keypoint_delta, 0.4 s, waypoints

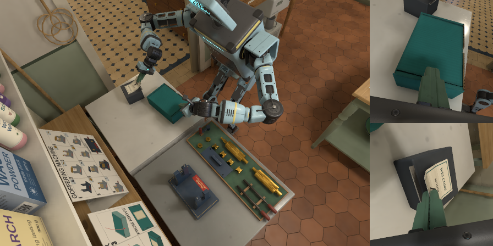R -390 997 935, -62 71 -34, -62 -71 -33, 0. L -113 970 700, -62 56 55, 67 1 74, 0. Base. Camera 1108, -8 85 52, 100 9 0

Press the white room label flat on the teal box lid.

R524434503497496494503503497 L500500500 B500500500
